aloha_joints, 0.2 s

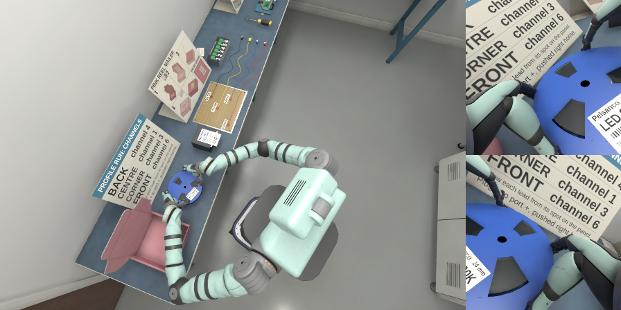R joints 55 12 -51 80 45 -80 85, 533 77 25, -3 24 -97, 99 14 0, 81, tips 8 -18 98, 14 94 101, 3 91 104. L joints 38 56 -44 103 60 -63 71, 525 222 24, -1 -24 -97, -100 3 0, 81, tips 8 17 99, 14 -93 102, 3 -92 103. Torso joints 282. Base. Camera 170 180 1175, 21 -27 -94, -79 -61 0
[0.665, 0.985, -0.763, 1.794, 1.048, -1.091, 1.247, 1.00, 0.008, 0.017, 0.099, 0.014, -0.093, 0.102, 0.003, -0.092, 0.103, 0.959, 0.210, -0.898, 1.394, 0.784, -1.388, 1.487, 1.00, 0.008, -0.018, 0.098, 0.014, 0.094, 0.101, 0.003, 0.091, 0.104, 0.282, 0.000, 0.000, 0.000]

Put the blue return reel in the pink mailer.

[0.697, 1.025, -0.748, 1.875, 1.113, -1.173, 1.307, 1.00, 0.013, 0.015, 0.100, 0.018, -0.087, 0.104, 0.003, -0.091, 0.103, 0.974, 0.221, -0.862, 1.483, 0.851, -1.508, 1.527, 1.00, 0.013, -0.015, 0.100, 0.018, 0.087, 0.104, 0.003, 0.091, 0.104, 0.282, 0.000, 0.000, 0.000]
